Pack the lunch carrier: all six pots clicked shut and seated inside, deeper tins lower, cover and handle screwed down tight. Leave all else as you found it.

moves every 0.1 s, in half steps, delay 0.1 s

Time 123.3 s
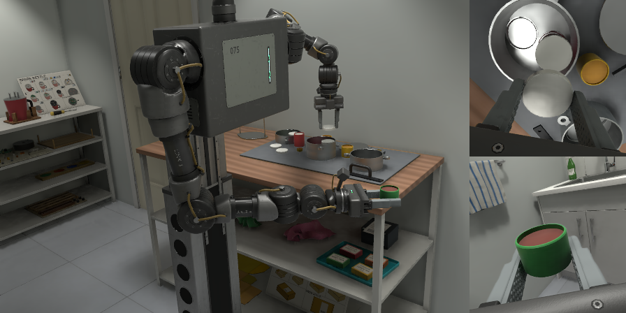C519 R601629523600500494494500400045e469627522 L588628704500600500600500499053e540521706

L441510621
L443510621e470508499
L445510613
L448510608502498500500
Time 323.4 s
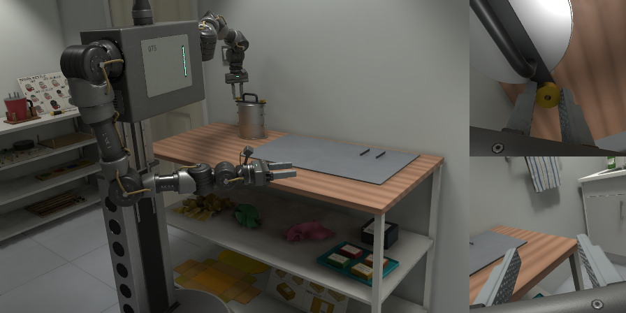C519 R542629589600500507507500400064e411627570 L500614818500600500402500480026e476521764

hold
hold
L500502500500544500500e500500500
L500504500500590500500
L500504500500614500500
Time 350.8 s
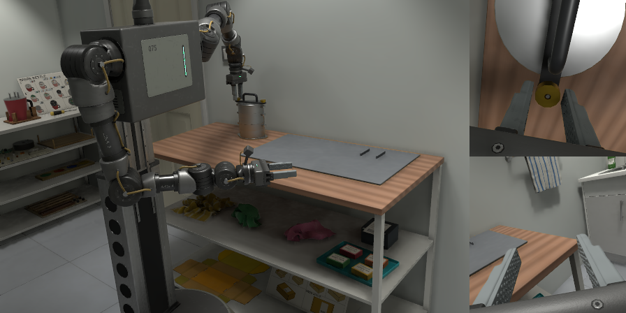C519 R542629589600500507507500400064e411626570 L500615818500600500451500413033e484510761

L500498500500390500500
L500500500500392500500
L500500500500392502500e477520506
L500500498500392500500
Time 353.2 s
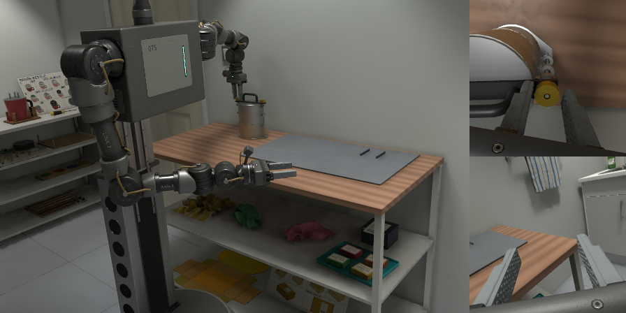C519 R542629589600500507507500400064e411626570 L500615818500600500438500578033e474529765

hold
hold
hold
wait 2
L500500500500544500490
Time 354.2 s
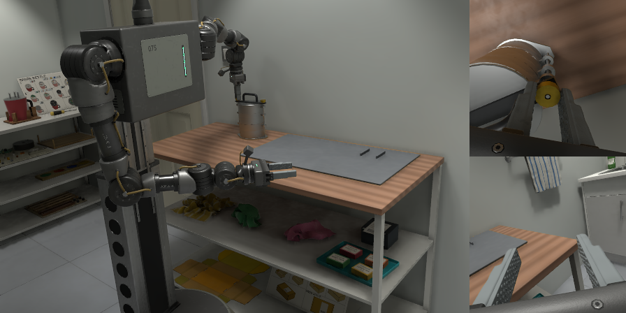C519 R542629589600500507507500400064e411626570 L500615818500600500494500600026e475523764

L500500500500610500500
L500500500500610500500
L500500500500612500500
L500500500502612500500
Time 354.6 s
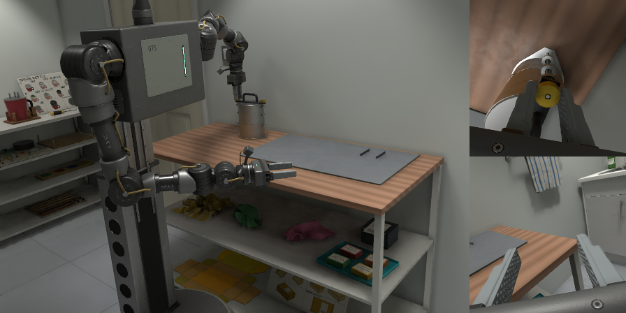C519 R542629589600500507507500400064e411626570 L500615818501600500566500575026e477518764

L500500500502612500500
L500500500500610500500
L500500500500610500500
L500500500500610500500
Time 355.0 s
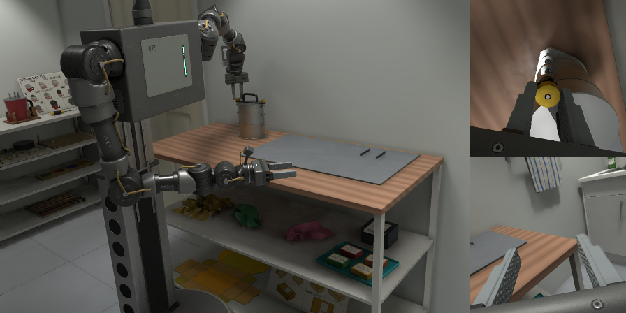C519 R542629589600500507507500400064e411626570 L500615818500600500600500505026e480513762

L500500500502612500500
L498500500502612500500
L498500500500610500500
L498500500500600500500
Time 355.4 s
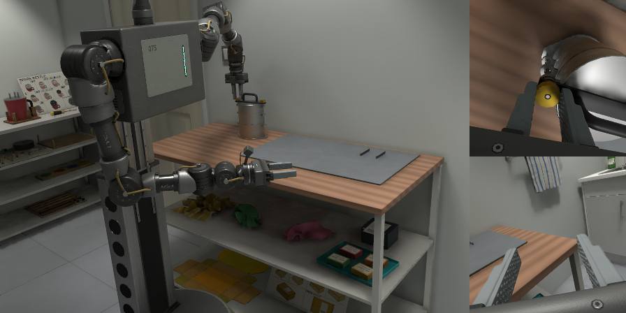C519 R542629589600500507507500400064e411626570 L500615818500600500573500431026e485510761

L500500500500588500500
L500500500500584500500
L498500500500584500500e510498497
L498500500500584500500e500498498
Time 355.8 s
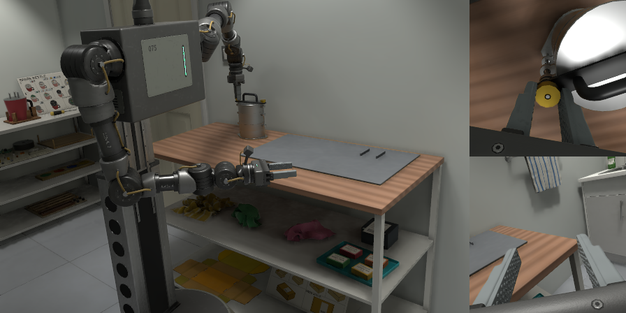C519 R542629589600500507507500400064e411626570 L500615818500600500518500402026e488509760

L498500500500586500500e498498498
L500500500500586500500e500502500
L500500500500588500500
L500498498500586500500e504498498
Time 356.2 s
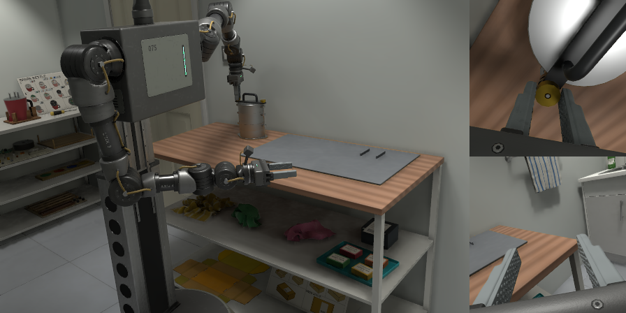C519 R542629589600500507507500400064e411626570 L500615818500600500459500409026e489509760

L500498498502578500500e498498502
L500500498500550500500
L500500498500522500500
hold
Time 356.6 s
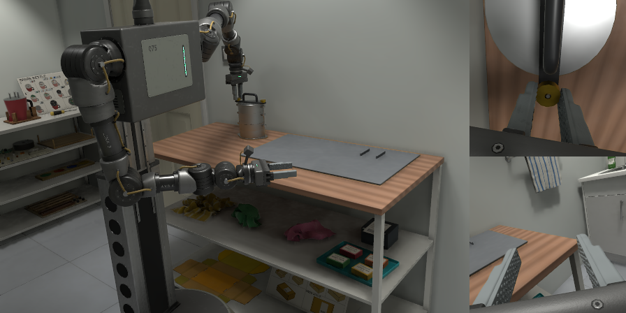C519 R542629589600500507507500400064e411626570 L500615818500600500424500435024e489509760

hold
L500500498500520500500
L500500498498536500500
L498500498498544500500
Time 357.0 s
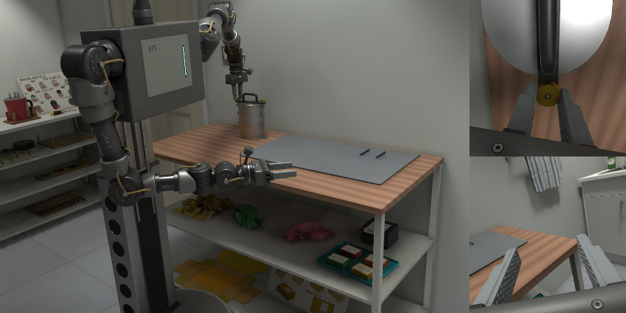C519 R542629589600500507507500400064e411626570 L500615818500600500419500441025e489509760

L498500500500542500500
L498498500500530500500
L500498498500514500500
hold
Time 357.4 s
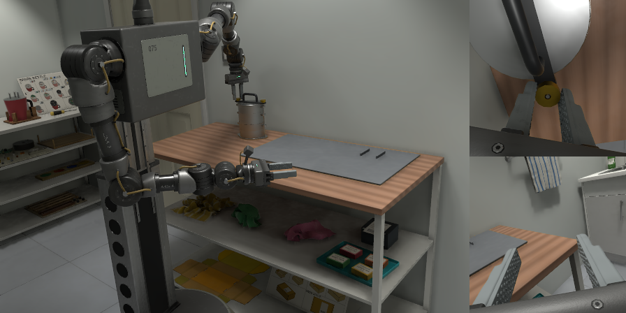C519 R542629589600500507507500400064e411626570 L500615818500600500408500461026e491509760

hold
L498498500500502500510
L498498500500502500507
hold
hold
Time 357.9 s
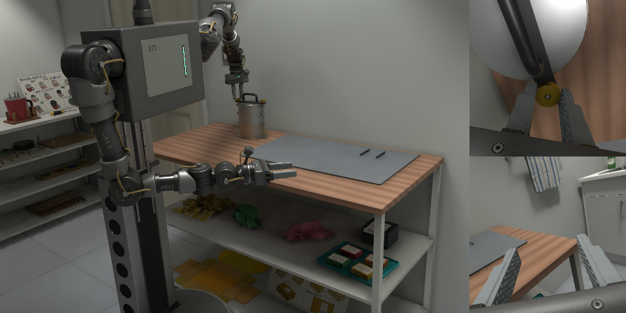C519 R542629589600500507507500400064e411626570 L500615818500600500408500462032e491509760

L500496500
L500484500
L502472498500496500500
L502464496500488500500
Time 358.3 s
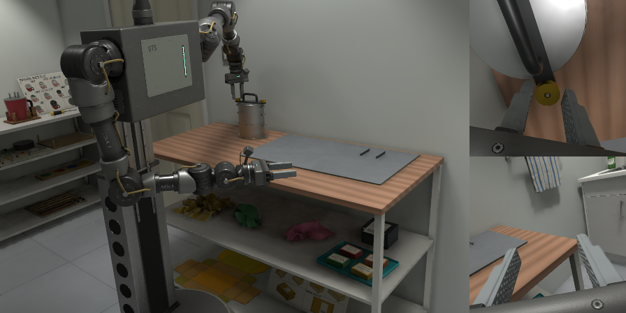C519 R542629589600500507507500400064e411626570 L500613818500600500408500462033e491507759

L505464494500476500500
L509470491500456500500
L515478489500438500500
L519482486500422500500
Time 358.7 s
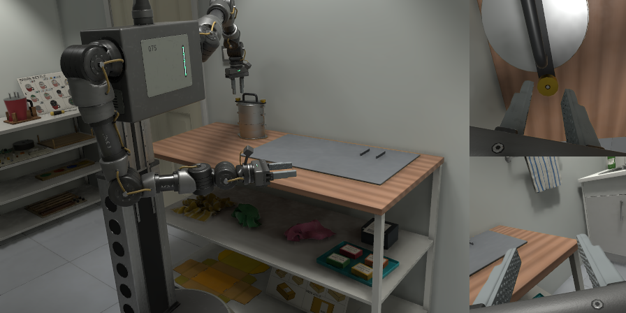C519 R542629589600500507507500400064e411626570 L502606817500600500419500442033e490501758

L522482484500410500500e480482498
L522484482500402500500e478488500
L522490482500402500500
L524494482500402500500
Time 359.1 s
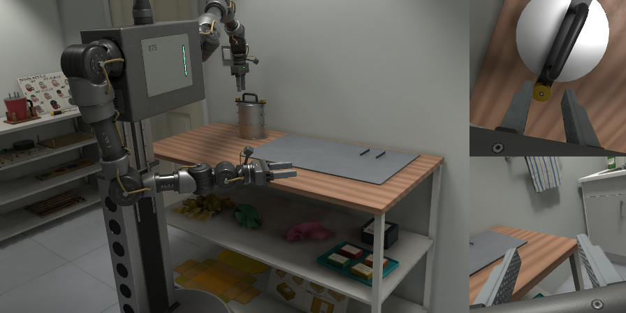C519 R542629589600500507507500400064e411626570 L506603814500600500471500404033e487499757

L524498482500402500500
L524500482500400500500
L524500482500402500500
L524498484500402500500
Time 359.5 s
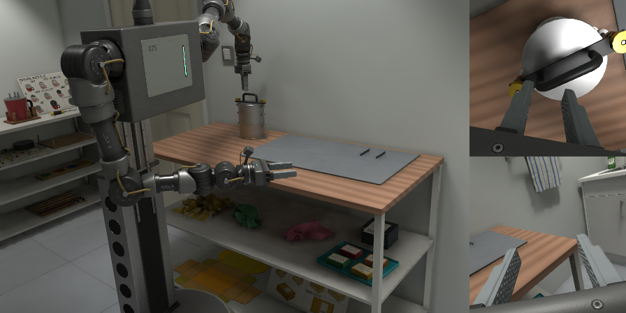C519 R542629589600500507507500400064e411626570 L511603810500600500540500408033e484500758

L522500482500402500500
L524500482500400500500
L524500482500400500500
L524500482500402500500
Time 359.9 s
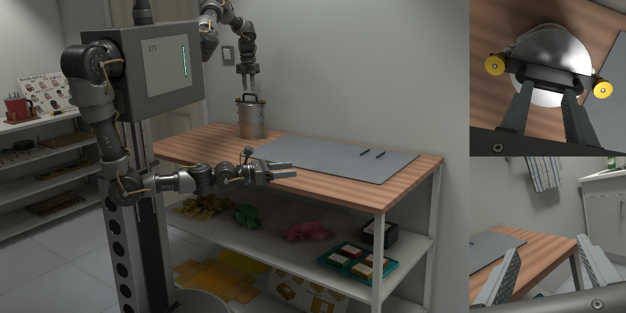C519 R542629589600500507507500400064e411626570 L516602807500600500590500456033e482503760

L524500482500402500500
L524500482500402500500
L522500484500402500500e493530509
L522500482500402500500e495532510
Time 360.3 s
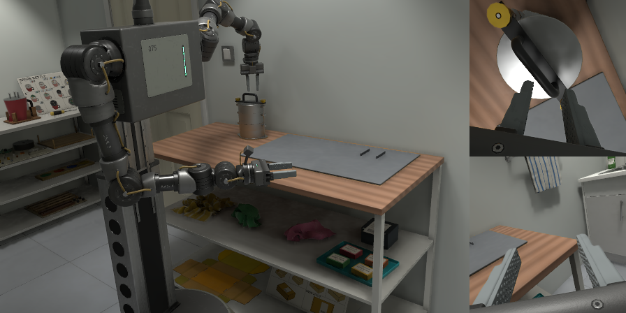C519 R542629589600500507507500400064e411626570 L521603803500600500597500525033e480508761

L522500482500402500500e499530508
L524500482500400500500
L524502484500402500500e510516503
L522508484500406500500e512512501
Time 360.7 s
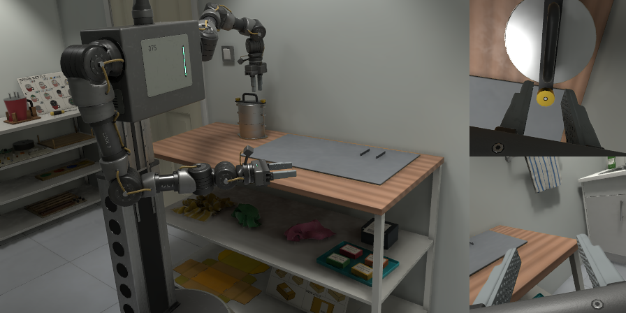C519 R542629589600500507507500400064e411626570 L526603799500600500557500582033e480513763

L520514484500412500500e514510501
L517518486500422500500e514514501
L515522489498436500500
L509522491498456500500
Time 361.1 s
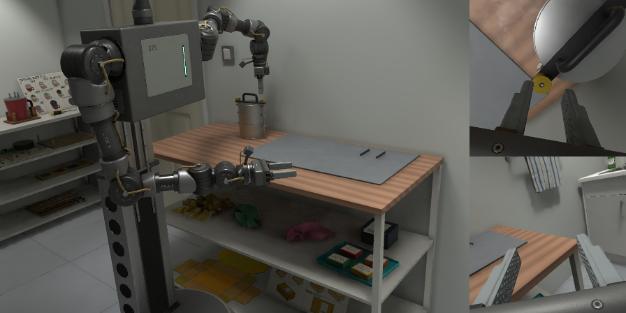C519 R542629589600500507507500400064e411627570 L530606797500600500501500600033e483516763

L507516495500472500500
hold
L500502498500496500500
hold
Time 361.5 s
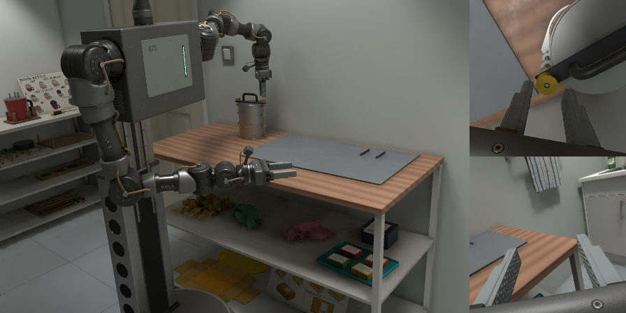C519 R542629589600500507507500400064e411626570 L531609796500600500484500599033e483519763

hold
hold
L500512500
L498526498
L498530498
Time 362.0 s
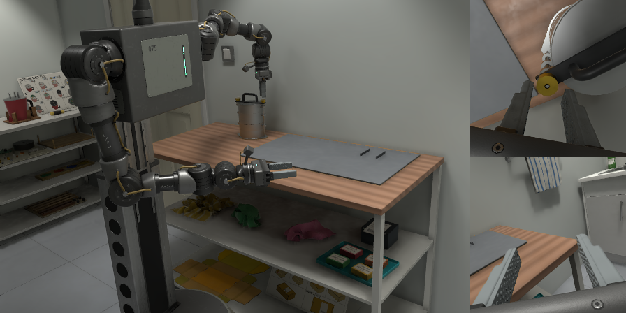C519 R542629589600500507507500400064e411627570 L531610796500600500483500599033e483520763

L500524500
L500512500
hold
hold
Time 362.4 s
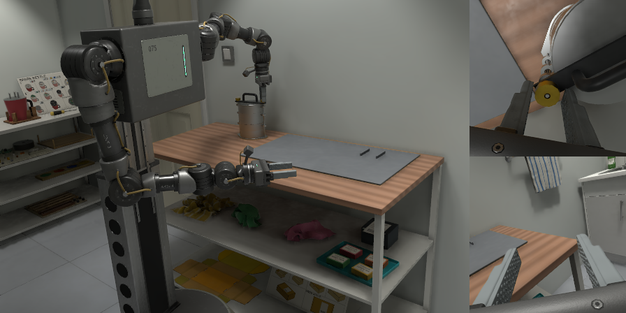C519 R542629589600500507507500400064e411626570 L531615795500600500483500599033e484522764

hold
L500500500500500500478
hold
hold
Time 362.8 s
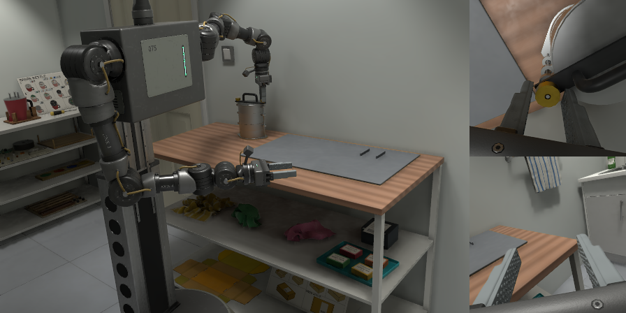C519 R542629589600500507507500400064e411626570 L531615795500600500483500599027e484522764

hold
hold
hold
L500500500500542498500
L500500500500586498500
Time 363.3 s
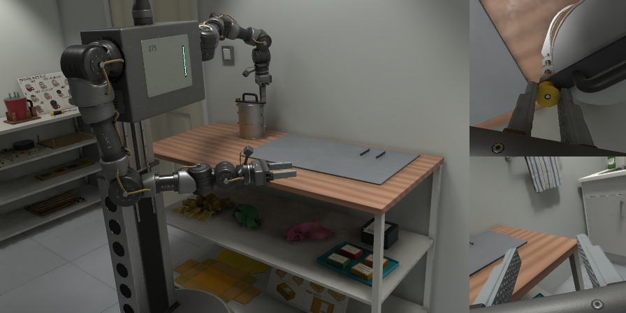C519 R542629589600500507507500400064e411626570 L531615795500600500493500600024e484521763

L500500500500608500500
L500500500502608500500
L500500500502610500500
L500500500500608500500
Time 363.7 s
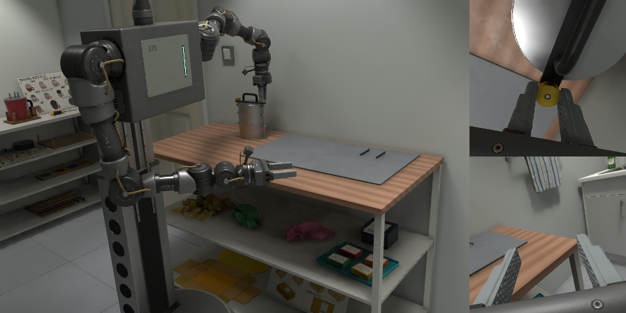C519 R542629589600500507507500400064e411626570 L531615795500600500564500577024e487515762

L500500500500610500500
L500500500500610500500e513480493
L500500500500612500500
L500500500500610500500
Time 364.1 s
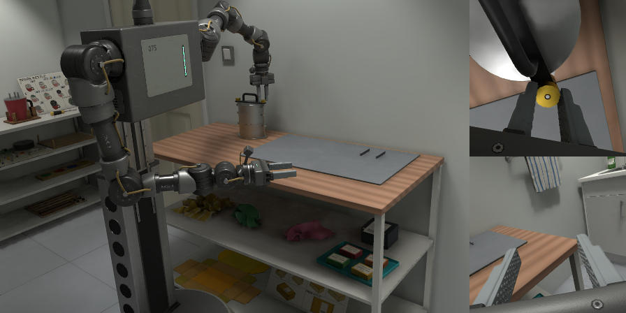C519 R542629589600500507507500400064e411626570 L531615795500600500600500509024e490510760

L500500500500608500500
L498500498500608500500
L498500498500610500500
L498500500500612500500
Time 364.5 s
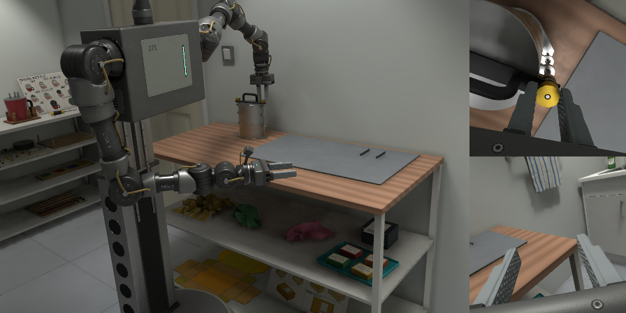C519 R542629589600500507507500400064e411626570 L531615795500600500578500437024e495505758

L498500500500610500500
L498500500500606500500
L498500500500596500500
L498500500500582500500
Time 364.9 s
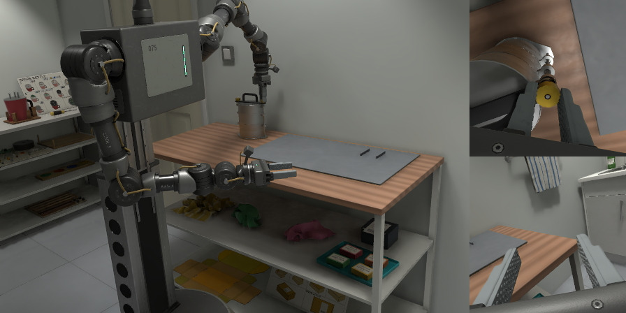C519 R542629589600500507507500400064e411626570 L531615795500600500516500401024e500502755

L498500500500574500500
L498500500500572500500
L498500500500574500500e513496493
L500500500500574500500
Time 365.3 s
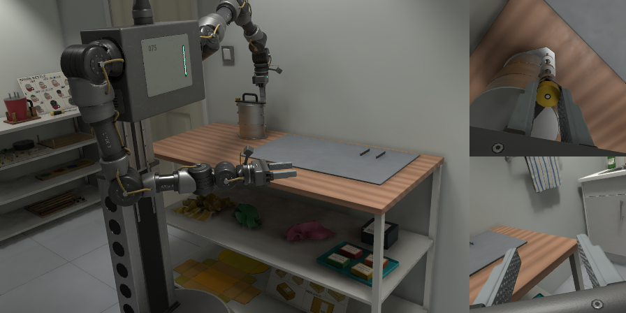C519 R542629589600500507507500400064e411626570 L531615795500600500466500406025e504500753

L500500500500574500500
L500500500500574500490
L500500500500574500490
L500500498500568500490
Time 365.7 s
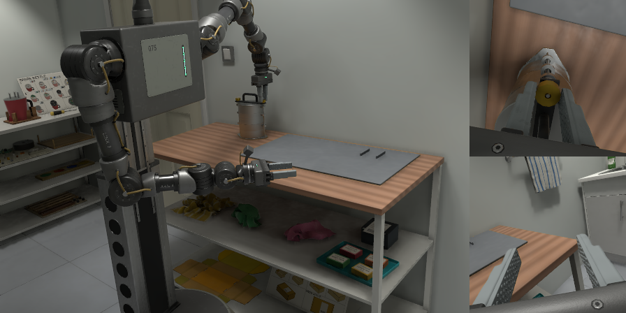C519 R542629589600500507507500400064e411626570 L531615795500600500424500435026e508500751

L498500500500544500500
L498500500
hold
hold
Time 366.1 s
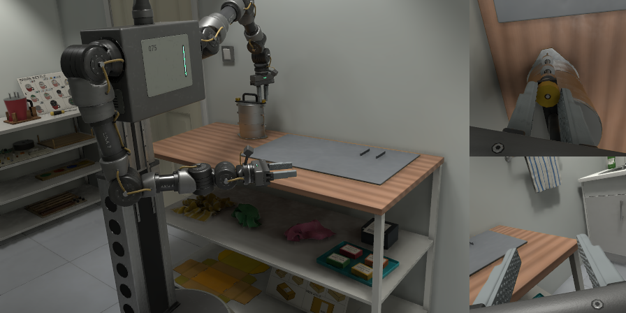C519 R542629589600500507507500400064e411626570 L531615795500600500413500450024e509500751

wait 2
L500500500500528500500
L500500500500550500500
L500500498500544500500
hold
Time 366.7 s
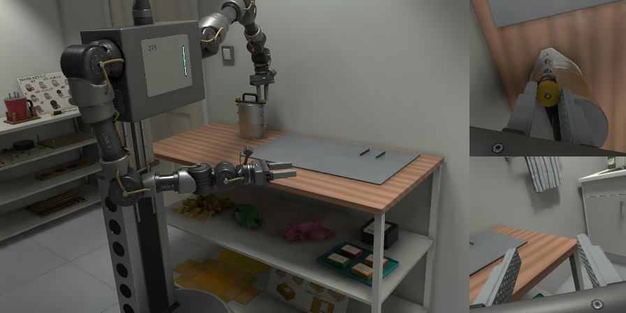C519 R542629589600500507507500400064e411626570 L531615796500600500405500468026e511500750

hold
hold
L498500498500504500510
L498500498500504500508
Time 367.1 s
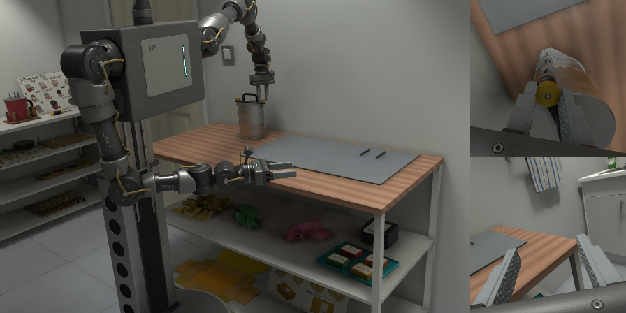C519 R542629589600500507507500400064e411626570 L531615795500600500404500472030e511500750

L500498500
hold
L500492500
L500478500
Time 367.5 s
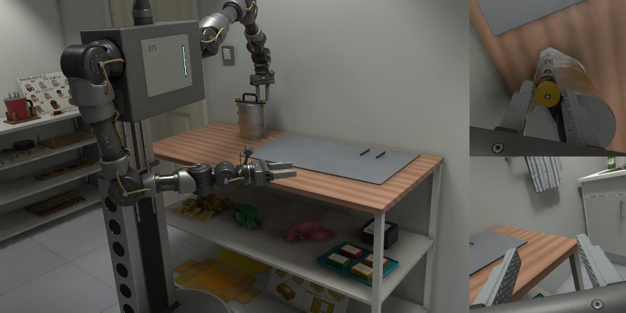C519 R542629589600500507507500400064e411626570 L531614795500600500404500474034e511499749

L496464496500496500500
L493460487500492500500
L485462468500482500540
L473466445500468500540e471442483
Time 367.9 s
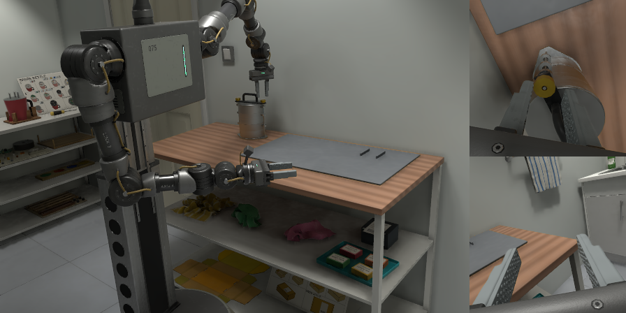C519 R542629589600500507507500400064e411626570 L529607793500600500405500467034e510492747

L463468424500456500540
L456466410498448500540
L458468410498448500530
L463472420500454500500
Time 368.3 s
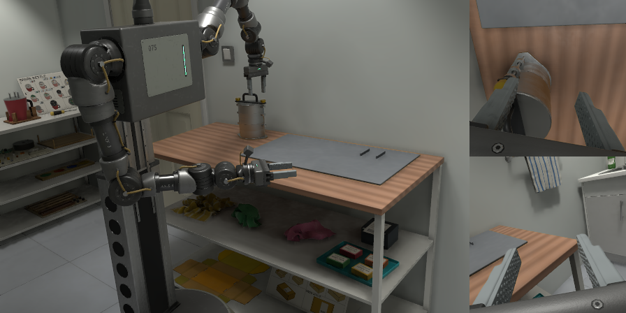C519 R542629589600500507507500400064e411626570 L521600775500600500422500437079e501478742

L473480441500464500500
L481488462498476500500
L488494479498486502500
L495498491
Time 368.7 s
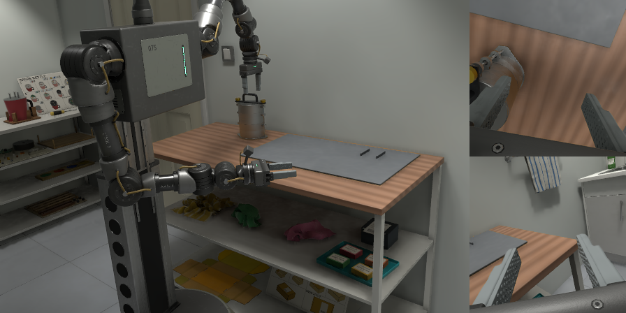C519 R542629589600500507507500400064e411626570 L517597766500600500436500423080e497472739

hold
hold
hold
hold
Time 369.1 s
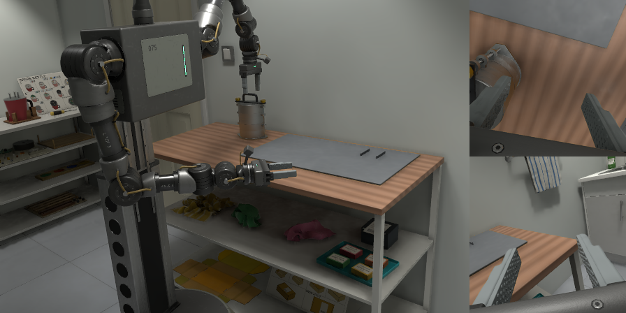C519 R542629589600500507507500400064e411626570 L517597766500600500436500423080e497472739

hold
hold
hold
hold
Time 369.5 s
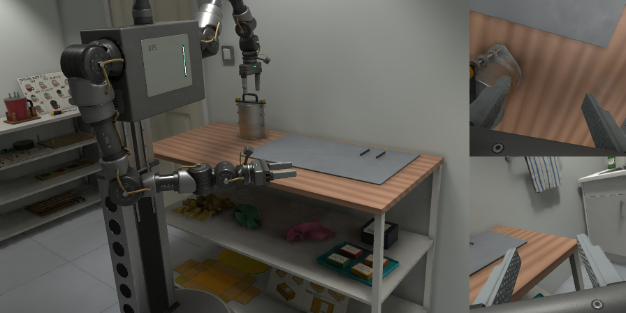C519 R542629589600500507507500400064e411626570 L517597766500600500436500423080e497472739

hold
hold
hold
hold
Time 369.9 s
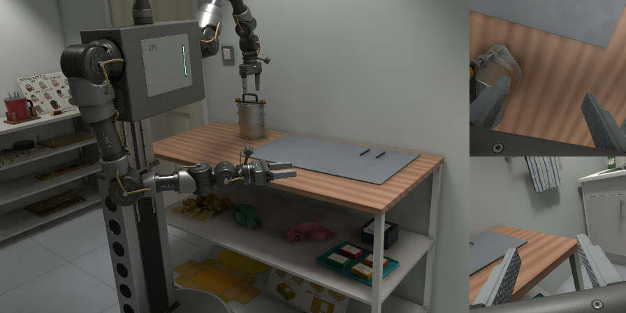C519 R542629589600500507507500400064e411626570 L517597766500600500436500423080e497472739

done
